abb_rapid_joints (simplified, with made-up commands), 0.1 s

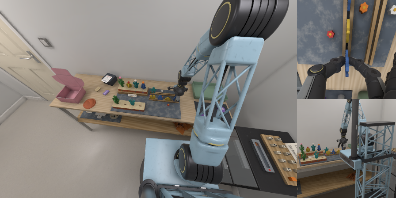R joints 3 30 2 123 -2 26 4, 595 -17 887, 0 0 -100, 100 -7 0, 1, tips 0 -13 176, 30 121 160, 0 11 178, -30 121 160. Torso joints 508. Camera 14 208 1650, 59 4 -81, 7 -100 0
MoveAbsJ [3.1,30.3,1.6,123.2,-2.0,26.3,3.9], v10, fine, tool0;
g_MoveTo 0.9;
Set_thumb [0.0,-13.2,175.8];
Set_index [30.3,121.3,160.0];
Set_middle [0.0,11.0,178.2];
Set_ring [-30.3,121.3,160.0];
Set_torso [507.9];

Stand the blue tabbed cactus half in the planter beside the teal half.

MoveAbsJ [2.8,28.3,1.7,123.1,-1.9,28.3,4.2], v100, fine, tool0;
g_MoveTo 0.0;
Set_thumb [0.0,-2.2,171.2];
Set_index [30.3,113.6,166.3];
Set_middle [0.0,-6.1,169.9];
Set_ring [-30.3,113.6,166.3];
